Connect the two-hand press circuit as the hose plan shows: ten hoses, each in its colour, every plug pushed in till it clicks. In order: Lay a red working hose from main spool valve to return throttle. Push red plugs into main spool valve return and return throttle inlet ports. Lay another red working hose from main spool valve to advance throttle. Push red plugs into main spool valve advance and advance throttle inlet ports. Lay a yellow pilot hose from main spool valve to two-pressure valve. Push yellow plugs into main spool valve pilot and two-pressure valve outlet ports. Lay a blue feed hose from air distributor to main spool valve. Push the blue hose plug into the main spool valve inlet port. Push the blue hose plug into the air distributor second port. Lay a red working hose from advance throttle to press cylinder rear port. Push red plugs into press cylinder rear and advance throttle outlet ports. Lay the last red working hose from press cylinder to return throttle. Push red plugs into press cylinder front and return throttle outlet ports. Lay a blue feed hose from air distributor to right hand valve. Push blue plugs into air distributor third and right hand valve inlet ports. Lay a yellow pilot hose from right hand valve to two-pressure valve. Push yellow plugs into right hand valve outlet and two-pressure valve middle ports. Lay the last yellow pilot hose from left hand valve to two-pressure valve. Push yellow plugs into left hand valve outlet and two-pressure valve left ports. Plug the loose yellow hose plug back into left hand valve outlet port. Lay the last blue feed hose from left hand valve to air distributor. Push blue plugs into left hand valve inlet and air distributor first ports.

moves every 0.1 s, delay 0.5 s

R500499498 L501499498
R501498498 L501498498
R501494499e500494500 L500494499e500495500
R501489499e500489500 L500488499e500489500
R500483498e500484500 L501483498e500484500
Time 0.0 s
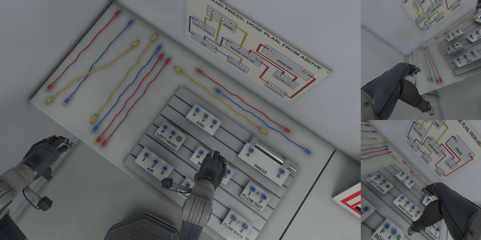C578 R519756261500600500544500590096t515488623i521606624m504606625r487607622l472604602e502770198 L407735268500600500457500410096t515512623i521394624m504394625r487393622l472396602e352746230

R500479498e500480501 L501479498e501480501
R500474499e501476502 L501474498e501477502
R501476499e501477502 L500475498e501477502
R501479498e500480501 L500479499e501480501
R501482498e500482500 L500482499e500483500
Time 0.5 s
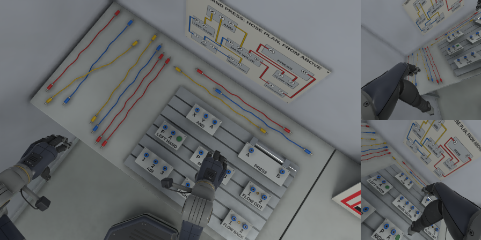C578 R519751261500600500544500590096t515488623i521606624m504606625r487607622l472604602e502765198 L407730268500600500457500410096t515512623i521394624m504394625r487393622l472396602e352741230

R500481499e500481500 L501481498e500482500
R500481499e500481499 L501481498e500482500
R500480498e500480499 L501479498e501481500
R501478498e500478500 L500477498e501478501
R501479498e500479500 L500478498e500479500
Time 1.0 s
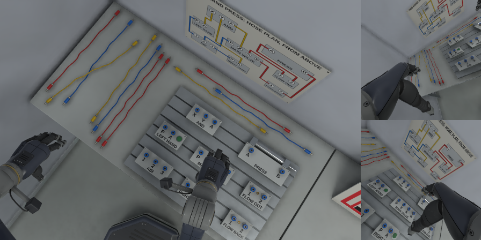C578 R519739261500600500544500590096t515488623i521606624m504606625r487607622l472604602e502753199 L407718268500600500457500410096t515512623i521394624m504394625r487393622l472396602e353729231

R500479499e500480500 L501479498e500480500
R500479499e500480500 L501479499e500480500
R501479498e500480500 L500479499e500480500
R501479498e500480500 L500479498e501480501
R501480498e500480500 L501480498e501481501
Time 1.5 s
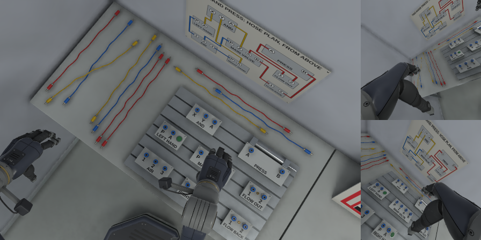C578 R519727261500600500544500590096t515488623i521606624m504606625r487607622l472604602e502742199 L407707267500600500457500410096t515512623i521394624m504394625r487393622l472396602e353718231

R500481498e500481500 L501480498e500481500
R500481499e500481500 L500480498e500481500
R500480499e500480500 L500480498e501481500
R501481498e500481499 L501482498e501483500
R501485498e500484497 L501485498e500486498
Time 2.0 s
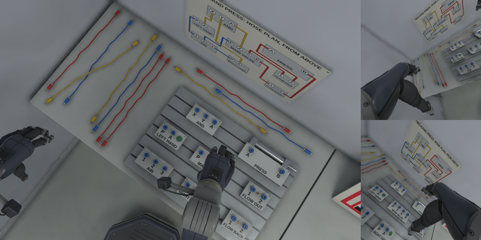C578 R519716261500600500544500590096t515488623i521606624m504606625r487607622l472604602e502730199 L407695268500600500457500410096t515512623i521394624m504394625r487393622l472396602e353706231

R501491498e500490498 L501490498e500490499
hold
hold
R500498499
hold
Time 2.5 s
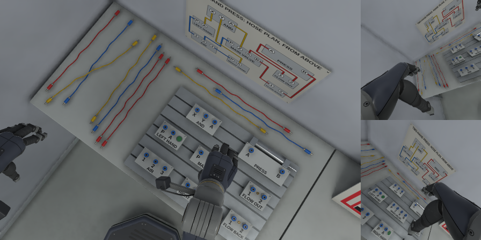C578 R519706261500600500544500590096t515488623i521606624m504606625r487607622l472604602e502720198 L407686268500600500457500410096t515512623i521394624m504394625r487393622l472396602e353696230

hold
hold
Li499500500m500507500r500502500
Li497500500m500533494r500520501l501508504
Li495500500m501555473r501552487l503537506
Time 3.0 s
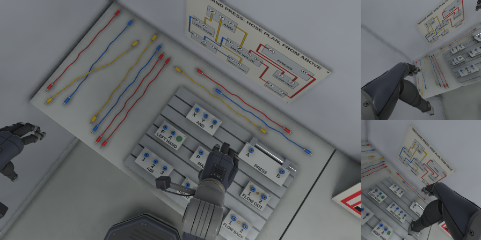C578 R518706261500600500544500590096t515488623i521606624m504606625r487607622l472604602e502719198 L407685268500600500457500410096t515512623i521394624m504394625r487393622l472396602e352696230

Li495500500m502551457r502562458l507561486
Lm502528460r502542447l506554460
R501499498 Lr502515460l505527456
Lm501503492r501502486l501504473
Lm500501495r500500498l500500491
Lr500500498
Lr500500498l500500498
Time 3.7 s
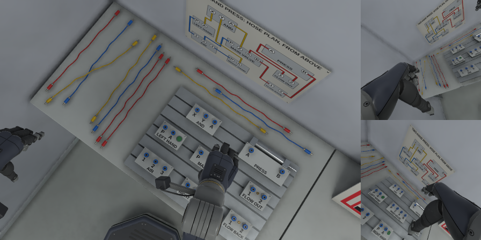C578 R518705261500600500544500590096t515488623i521606624m504606625r487607622l472604602e502719198 L407685268500600500457500410073t515512623i516395624m505453592r489455595l476448600e352696230

Ri499500500m500496500 Lr500500498
Ri497500500m500476497r500484501l500495502 Lr500500498l500500498
Ri496500500m501449480r500456492l502471507 Ll500500498
Ri495500500m502445456r502438465l506442491
Rm502466456r503452448l507441463
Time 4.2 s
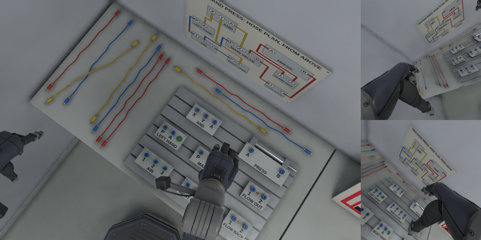C578 R519705261500600500544500590096t515488623i521606624m504606625r487607622l472604602e502719198 L407685268500600500457500410071t515512623i515395624m506457575r490460568l479462563e352696230

Rm501488473r502478457l505467455
Rl501493467
Rm500499495r500500495l500500489
Rr500500498l501500495
Rr500500498l501500498
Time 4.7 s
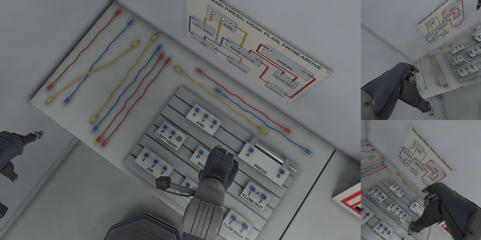C578 R519705261500600500544500590073t515488623i516605624m506546586r489543590l478546594e502719198 L407685267500600500457500410071t515512623i515395624m506457575r490460566l478461560e352696230

Rl500501498
Rr500500498
Rr500501499
Rr500501499
hold
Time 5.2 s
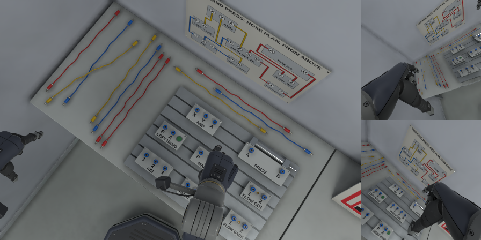C578 R519705261500600500544500590072t515488623i515605624m506544574r490539567l479539560e502719198 L407685267500600500457500410071t515512623i515395624m506457575r490460566l478461560e352696230

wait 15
R501504493t500508502i500486502 L504508498t500492502i500514502e495504494
R501510488t500512501i500483498 L508519497t500488501i500517498e490506487
R501515484t500511501i500485496 L512528495501500501500t500489501i500515496e488509483
R502518480501500499500t500510498i500488486 L515535494503500501500t500490498i500512486e488511480
R502522476501499497500t500509494i501488485 L517542493504500501500t500491494i501512485e490517479
R502525474501498495500t500512486i501489488 L519547493504500501500t500488486i501511488e498527483
R502527472502499494500t500511484i501490495 L520548493504500501500t500489484i501510495e505534486
R502528471502499495500t501511488 L520548493505500501500t501489488e508536484
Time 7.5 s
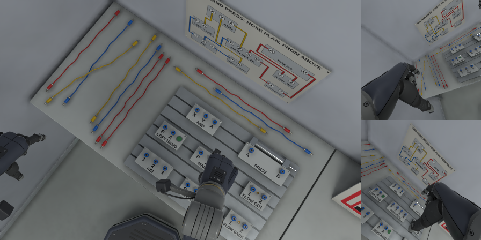C578 R519708258500600500544500590055t515497625i515590624m506544574r490540566l479539560e502724195 L410691267500600500457500410054t515503625i515410624m506457575r490460566l478461560e349698226

R501529471501498495500t501512494i500495500 L520548493505500501500t501488494i500505500e509535482
R501529471501498495500t501511498i500496500 L520548493504500501500t501489498i500504500e510534481
R501528470502499495500t500503499 L519548493504500501500t500497499e511532478
R502528470502499495500t500499500i500498500 L519548493505501501500t501500500i500502500e511529476
R502529471501499495500t500499500 L520548494505500501500t500501500e511526476
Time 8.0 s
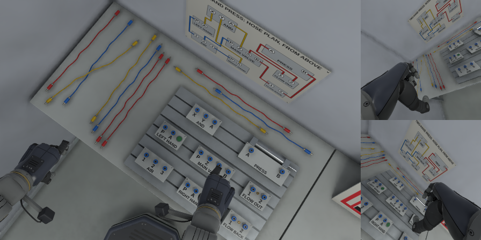C578 R520722245508600503542494591029t516514610i517572608m506544574r490540566l479539560e502740179 L419716265497600507457505410028t516486610i517428608m506457575r490460566l478461560e349712216

R501529471501499495500t500503500 L520548494505500501500t500497500e511522478
R501528472502498495500t500502500 L519548493505500502500t500499499i501502499e510517480
R501526473502498495500t501504499i501495498m500500499r500500499l500500499 L519548493504500502500t500494498i501508497m500500498r500499498l501499498
R501523476502499494500t501502500i500499500m500499500r500500499l501500500 L518544494504501501500t500499500i500502500m500499500r500499500l501500500
R501521479502499494500t501504499i501496499l501500499 L516539494504501501500t501494499i501505499m500500498r500499499l500499498e505505498
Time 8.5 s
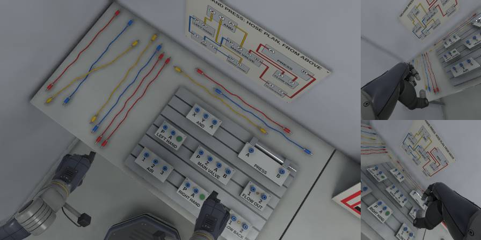C578 R521738230518598507538487591018t517523606i517568608m506544574r490540566l479539560e501753152 L430743262496599515456511411017t517477606i517433608m506457574r490460566l478461560e355729204

R501518482501499496500t500500501i500502501m500500501r500500501l501500500 L513533495504500501500t500501501i499496501m500500501r500500501l500500501e503501507
R500515485501499497500 L510526497503500501500i499496501m500500501e504502505
R500509491 L505514498e504503501
L502504498501500500500r500500501e501501500
hold
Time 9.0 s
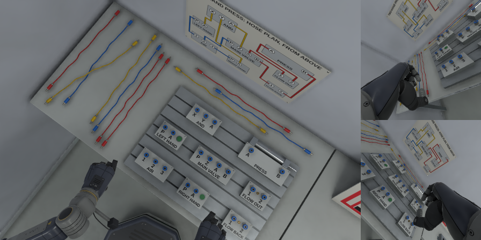C578 R522753216528595510534480592012t517527606i518565607m506543574r490540566l479539559e500753120 L440769260493597523455517412010t517472606i518437607m506457573r490460565l479461559e360736197

hold
hold
hold
L499498499
R500499498 L499498498
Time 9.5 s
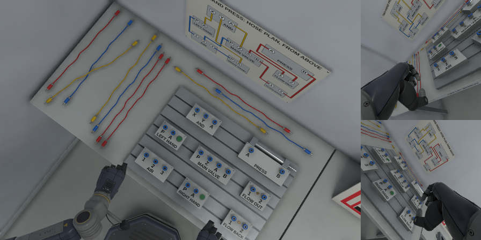C578 R522758211531594512532478592013t517527607i518567608m506544574r490540566l479539559e500751111 L444779259492596526455520413013t517473606i517433608m506457574r490460566l479461560e361737198

hold
hold
hold
B502501499
B508502496
B517505491
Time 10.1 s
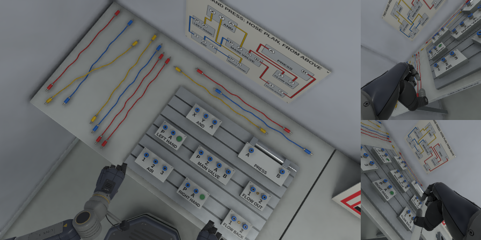C578 R522758211531594512532478592013t517527607i518567608m506544574r490540567l479539559e500751111 L444778258492596527455520413013t517473606i517433608m506457574r490460566l479461560e361737198

B526508487
B534510483
B541511479
B547513476
B552515474
B556516472
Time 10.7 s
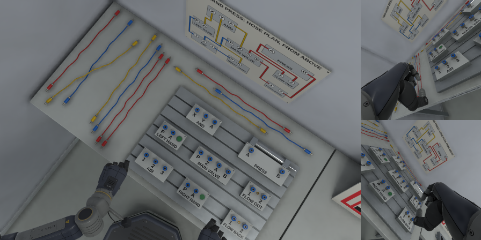C578 R525757215531594512534477591013t517527607i518567608m506544574r490540567l479539559e501751117 L448778264493596527452521414013t517473606i517433608m506457574r490460566l479461560e363737207

B558516470
B560516470
B560516470
B558516470
B555515472
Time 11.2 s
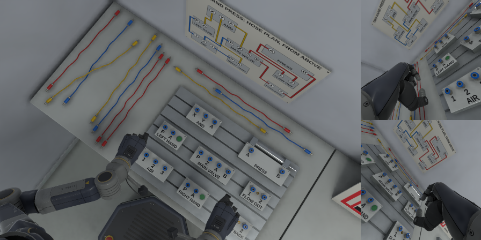C578 R537758235532594508543478588013t517527607i518567608m506544574r490540567l479539559e504751139 L465778292495596527445520419013t517473606i517433608m506457574r490460566l479461560e376737242

B551514474
B545513477
B538511480
B531509484
B524507488
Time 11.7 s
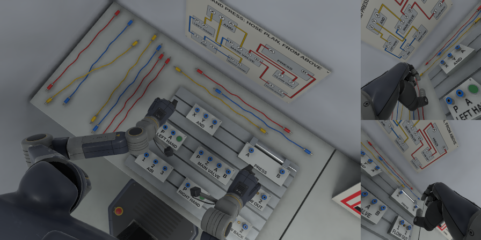C578 R555758257533594504553478582013t517527607i518567608m506544574r490540567l479539559e511751165 L490779322498596527436520426013t517473606i517433608m506457574r490460566l479461560e395737282

B515505493
L499499498 B506502497
hold
hold
R500500498
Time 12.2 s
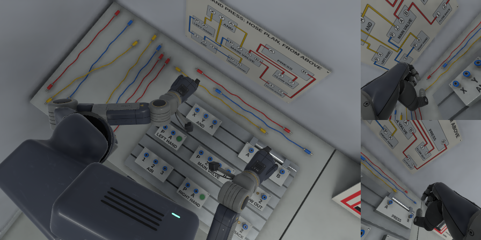C578 R567758269533594502558478578013t517527607i518567608m506544574r490540567l479539559e516751180 L507779339500596528431520431013t517473606i517433608m506457574r490460566l479461560e409737306

hold
hold
hold
hold
hold
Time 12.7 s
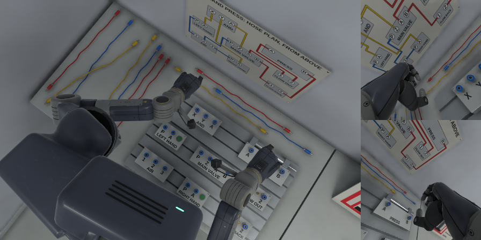C578 R568758269533594502559478578013t517527607i518567608m506544574r490540567l479539559e517751181 L508778339500596528430520431013t517473606i517433608m506457574r490460566l479461560e410737308

hold
R505505506496498497500 L502500501502500505500
R511510515491496493500 L504501503504501509500
R516514521489495491500 L505501504506501512500
R518517524487494489500 L505501505507501515500
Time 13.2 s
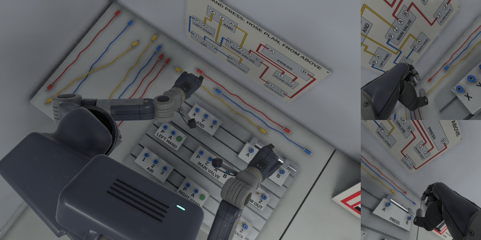C578 R568758270533594502559478578013t517527607i518567608m506544574r490540567l479539559e517751182 L508778340500596528430520431013t517473606i517433608m506457574r490460566l479461560e411737308

R520519527487494489500 L506501504507501516500
R522520529487494489500 L506501504507501515500
R523520529487494489500 L505502505507501514500
R522521529488494489500 L505503507507501514500
R523521529490495490500 L507506512505500509500
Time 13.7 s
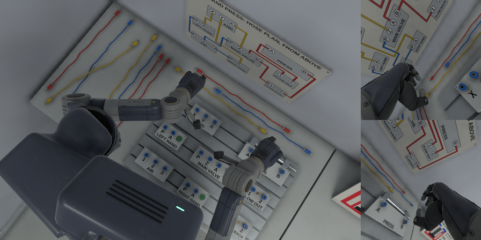C578 R575764278546588489550484585013t517527607i518567608m506544574r490540567l479539559e521754193 L510779342484592535426512434013t517473606i517433608m506457574r490460566l479461560e420741310

R524521529492496493500 L510510519502500504500
R526524529495497496500 L511517527
R528527527 L512522531
R527529522 L510524529
R525529514 L508524525
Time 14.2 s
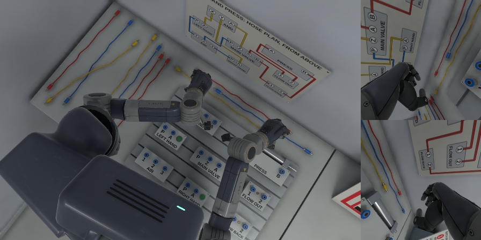C578 R589775295564573475539497592013t517527607i518567608m506544574r490540567l479539559e526754210 L513780347462580546424501435013t517473606i517433608m506457574r490460566l479461560e434744311

R520527504 L506522520
R516525497 L505518516
R511521493 L503514512
R508514492i499501500 L502511508
R504508495 L501506505
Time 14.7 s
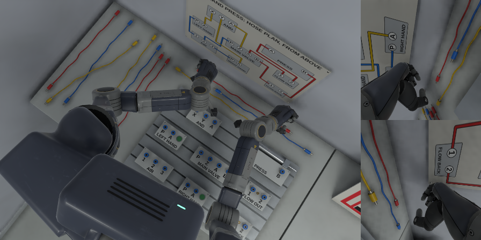C578 R603790308567569473537501593013t517527607i518567608m506544574r490540567l479539559e532751225 L518793363460580546424499435013t517473606i517433608m506457574r490460566l479461560e440743316

R501503497 L501502501
hold
hold
hold
R500509499 L500508499500499500500e505498503
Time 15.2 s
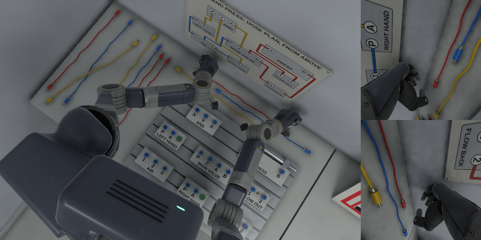C578 R609800306567569474537500593013t517527607i517566608m506544574r490540567l479539559e534751225 L520800369461580546424500435013t517473606i517433608m506457574r490460566l479461560e444742318

R500519499500501500500 L500518500500498500500
R500523499 L500523501500498500500
R500524500501501500500 L501524500500498500500
R500521500 L501521500
R500516500 L500516500
R499508500 L500508501
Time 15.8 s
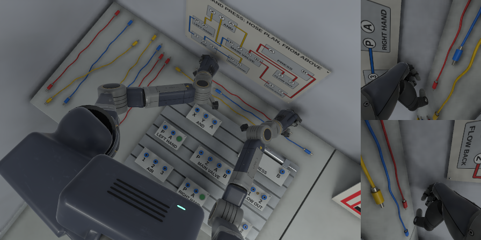C578 R609803306567569473537500593013t517527607i517567608m506544574r490540567l479539559e534751226 L520803369461580545424500434013t517473606i517433608m506457574r490460566l479461560e445742318

Rt501500500 L500502501500499500500i500499500
R500502499
hold
Rt502500500
Rt502504500i501496500 Lt501496501i500503501
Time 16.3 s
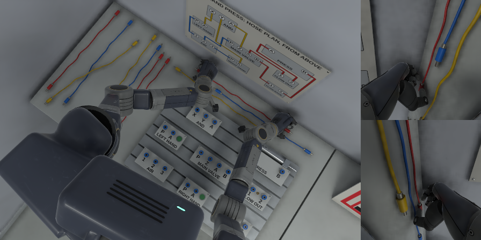C578 R609814306567569473538499592013t516527607i517566608m506544574r490540567l479539559e536749229 L521814369460580545426500433013t517473606i517434607m506457574r490460566l479461560e449743317

Rt502505500i501495500 Li501504501
Lt501496500i501505500
Ri500495500 Lt501497500i501505500
Ri500495500 Li500505500
Rt501502500 Lt500498500
Rt501503500i501495500 L498502498t500497500i500504501
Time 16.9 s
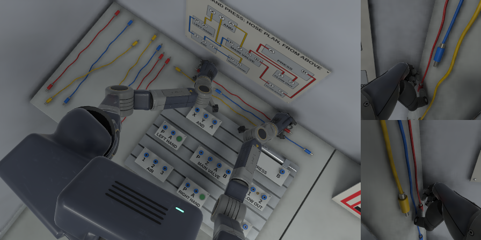C578 R609814306567570473538499593012t516528606i518565608m506544574r490540567l479539559e536749229 L521814369460580545426501433010t517472606i518435608m506457574r490460566l479461560e450743317

Rt501504500i501495500 Lt500498500i500502500
Rt501504500 Lt501499499i501503499m500500499r500500499l500500499
Rt501503498i500497498m500500499r500500499 Lt501495497i501506497m500500497r500500497l500500497
Rt502507496i501494497m500500497r500500497l500500498 Lt502492496i502508496l501500497
Rt502510494i502491495 Lm500500497r500500497
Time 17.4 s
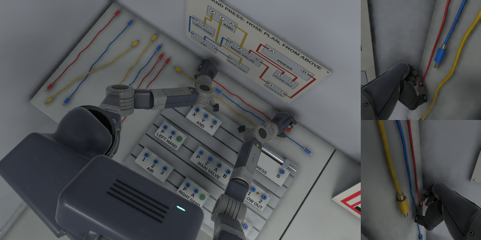C578 R609814306567570473538499592005t516532607i518559608m506543574r490540567l479539559e536749229 L521814370460580545426501433003t517468606i518441607m506457574r490460566l479461560e450743317

Rm500500497r500500497l501500497 Lt501491496i501509496m500500497r500500497l501499497
Rm500500497r500500497 Lm500500497
R498503498m500500497r500500497l501500498 L499502498m500500497r500500497
Rm500500497r500500497l500500498 L500502498m500500497r500500497l500500498
hold
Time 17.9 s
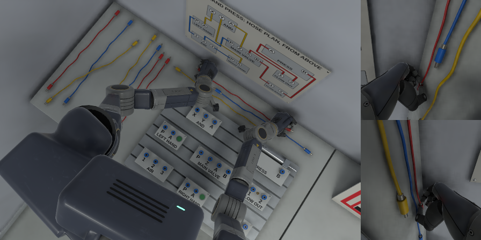C578 R609814306567570473538499592002t516533606i519557607m506544572r490540565l479539558e536749229 L521814370460580545426501432002t517466606i519442607m506456572r490460563l479461557e450743317

R498503498m500500497r500500497l500500498 Lm500500497r500499497l500500498
hold
Rm500500497r500501497l500501498
Lt502491495m500499498r499499499l500499499
hold
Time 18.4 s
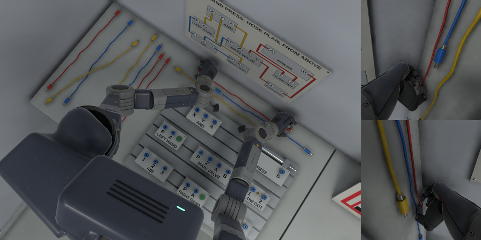C578 R609813306567570473538499592002t516534606i520557607m506544568r490540561l479539555e536749229 L521814370459580545426501432001t517466606i518442607m506456567r490460559l479460554e450743317

Rm500501498r500501499l500501499
R497502499 L500500498r500499499l500499499
R495494499 L501494496
R494484500t502510495r499502499l500501499 L501485494
R495474500502501501500t502508496i500492496 L499475491499501499500t502494497i501506498r500499500e489499501
R494470497505503503500t502505497i500495498 L494469487497501498500t502496498i501504499e482500499
R494468493509505506500t502504498 L487466483494502496500t501496498e472502493
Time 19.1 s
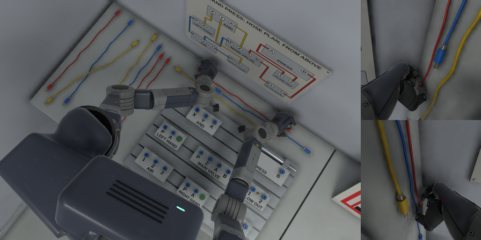C578 R609813306567570473538499592002t516534606i520557607m506544563r490541557l478541552e536749229 L521814370460580545426500432002t517466606i518442607m506455563r490458557l478459552e450743317

R495467491512506508500m500500501 L483464479490504493500t501495497i501505498e465503488
R495468489513506509500l501500501 L484463477488504492500t501494497i501506497e466501487
R496469486514507509500t500506497 L488464474488504492500t501493496i501507496e474500490
R496470483514507509500t500505497i500496498 L499466471487504492500t501492496e485499495
R495472480514507509500t500506497i500495498 L510468470487504492500t501491495i502508496e496499500
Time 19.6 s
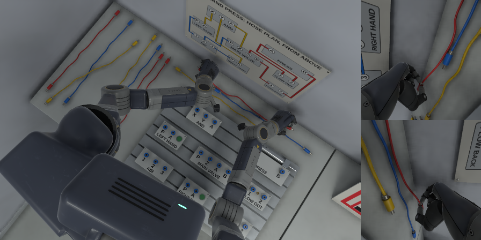C578 R606802306563574475541496591003t517534607i519557608m506545562r490543556l478542551e532752223 L520803365462582542425500434002t518466607i519443608m506455563r490457556l478458551e441743315

R494473479514507509500t501507496i501494497m500500499 L518472470487505492500e506499505
R493475477514508509500t501508496i501493497 L524475470487505492500t501492496i501507497e512500507
R493476476514508509500t501509495i501492496l500500499 L527477472488504491500t501493497i500506497e516499509
R493477475514507509500t501510495i501491495 L529479473488504491500t500497498i499503498e517498510
R493477475514507510500 L530480474488504491500e518497511
